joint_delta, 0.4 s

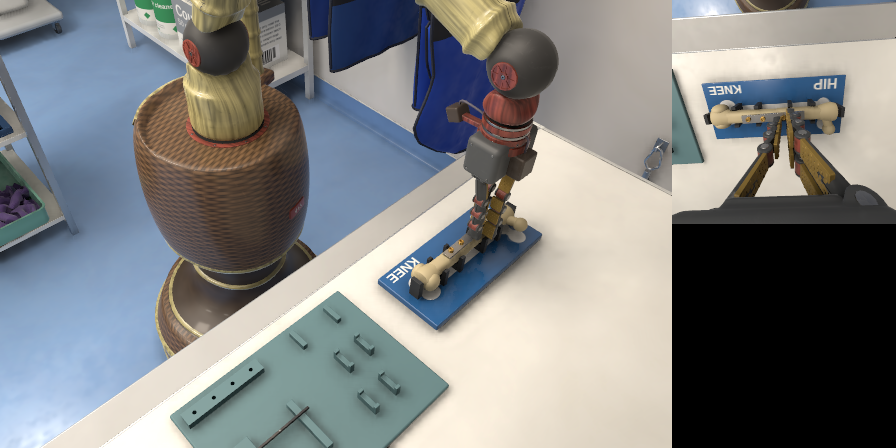R joints 15 17 22 76 0 64 4, 646 -163 77, 0 0 -100, 32 95 0, 7. Torso joints 46. Base. Camera 757 -825 730, -34 61 -72, 88 48 0

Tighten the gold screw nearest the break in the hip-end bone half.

R501502500498500501577493 B500500500
